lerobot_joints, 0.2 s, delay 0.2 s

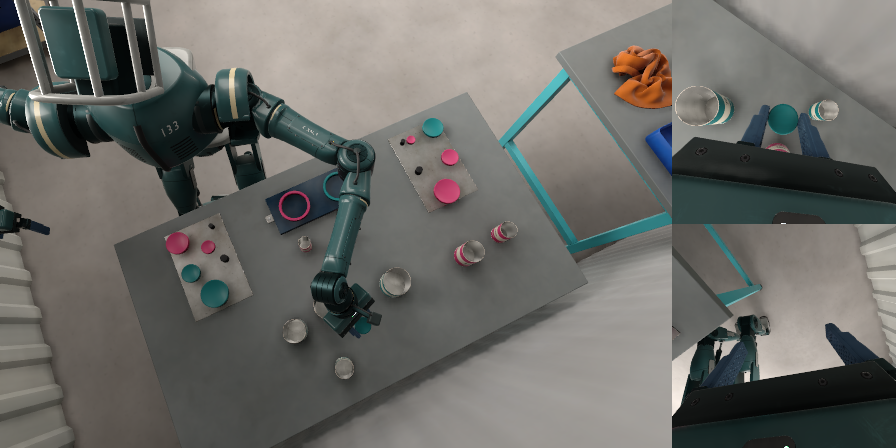R joints 24 120 -24 130 -67 75 -156, 281 -399 168, 0 0 -100, 0 -100 0, 110. L joints 96 58 -89 78 -116 82 -117, 598 467 179, 39 35 -85, 67 -74 0, 40. Torso joints 330. Base. Camera 590 399 1146, -25 3 -97, 9 100 0
{"right_j1.pos": 23.9, "right_j2.pos": 119.8, "right_j3.pos": -24.4, "right_j4.pos": 129.7, "right_j5.pos": -67.2, "right_j6.pos": 75.0, "right_j7.pos": -155.8, "right_grip.pos": 100, "left_j1.pos": 95.8, "left_j2.pos": 57.8, "left_j3.pos": -89.1, "left_j4.pos": 78.3, "left_j5.pos": -116.1, "left_j6.pos": 81.7, "left_j7.pos": -117.0, "left_grip.pos": 37, "t1.pos": 329.5, "forward.pos": 0.0, "left.pos": 0.0, "turn_left.pos": 0.0}

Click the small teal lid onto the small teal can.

{"right_j1.pos": 23.9, "right_j2.pos": 119.8, "right_j3.pos": -24.4, "right_j4.pos": 129.7, "right_j5.pos": -67.1, "right_j6.pos": 75.0, "right_j7.pos": -155.8, "right_grip.pos": 100, "left_j1.pos": 93.3, "left_j2.pos": 40.3, "left_j3.pos": -88.6, "left_j4.pos": 54.4, "left_j5.pos": -115.0, "left_j6.pos": 74.0, "left_j7.pos": -127.1, "left_grip.pos": 1, "t1.pos": 329.5, "forward.pos": 0.0, "left.pos": 0.0, "turn_left.pos": 0.0}
